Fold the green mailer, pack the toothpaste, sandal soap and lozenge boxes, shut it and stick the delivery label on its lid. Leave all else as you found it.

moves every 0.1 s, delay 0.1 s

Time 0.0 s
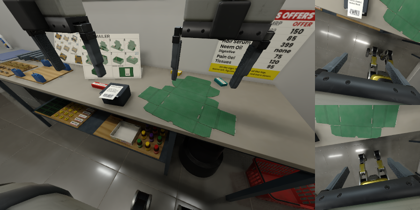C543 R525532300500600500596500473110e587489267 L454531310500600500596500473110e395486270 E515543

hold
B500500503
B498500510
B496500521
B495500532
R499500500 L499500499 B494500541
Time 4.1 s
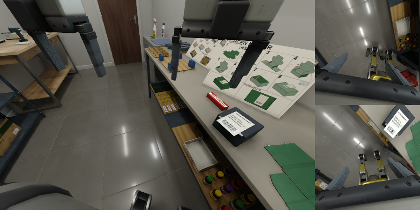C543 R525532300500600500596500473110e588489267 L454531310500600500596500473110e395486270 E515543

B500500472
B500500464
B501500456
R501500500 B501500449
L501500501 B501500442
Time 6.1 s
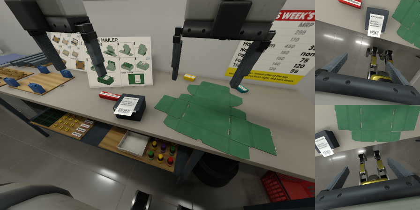C543 R525532300500600500596500473110e588489267 L454531311500600500596500473110e395485270 E515543

B500500445
B500500451
B500500458
B500500466
B500500474
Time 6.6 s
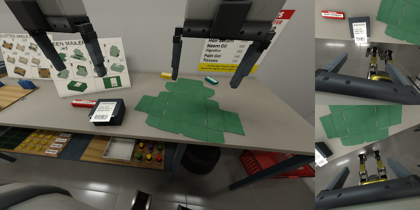C543 R525532300500600500596500473110e588489267 L454531311500600500596500473110e395485270 E515543

R499500500 L499500499 B500500482
B500500491
hold
hold
R500501500 L500501500
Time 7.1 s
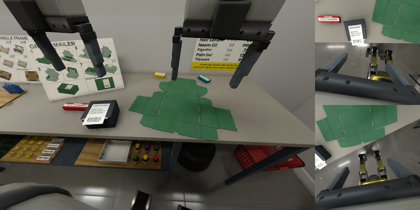C543 R525532300500600500596500473110e588489267 L454531310500600500596500473110e395486270 E515543

R500506500e500506500 L500506500e500506500
R500514500e500514500 L500514500e500514500
R500520500e500520500 L500519500e500520500
R500519500e500520500 L500519500e501520500
R501514500e500515499 L500514500e501515500
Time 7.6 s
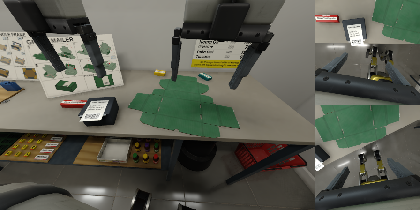C543 R525532300500600500596500473110e588489267 L454531310500600500596500473110e395486270 E515543

hold
R500501500 L501501500
hold
L500501500
hold
E497500
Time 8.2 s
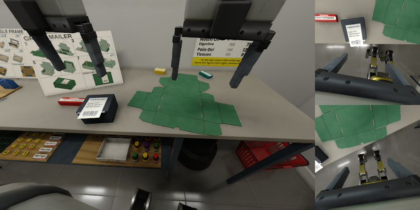C543 R525532300500600500596500473110e588489267 L454531310500600500596500473110e395486270 E515543

E481499
E457498
E440496
E443497
hold
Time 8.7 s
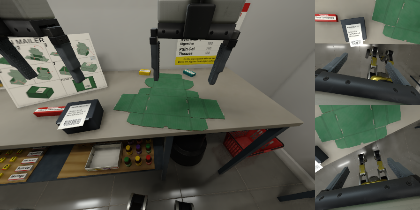C542 R510532304500600500600500493110e578489283 L439531299500600500600500493110e389486248 E504542

hold
hold
hold
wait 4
L499500500
L497500500500499499500
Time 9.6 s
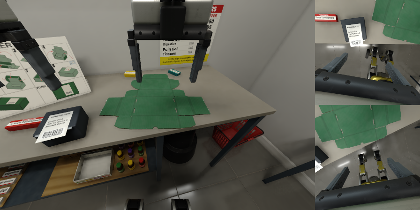C542 R505532304500600500600500499110e575489288 L434531295500600500600500499110e388486241 E500542

L495499500501497498500
L493499499501496498500e496504492
L491499498502495497500e495505489
L489499499502494496500e493508488
L487499498502493496500e492510488
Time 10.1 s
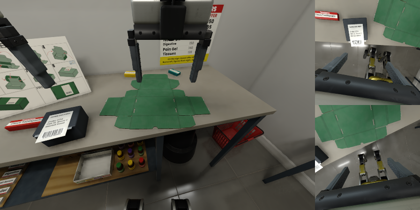C542 R505532304500600500600500499110e575489288 L430530295505600503600495507110e385489237 E500542

L486500498502492495500e491512487
L486501498502492493500e489515486
L486502497502492492500e489518486
L487503497502492492500e489520486
L488504498502492491500e489522488
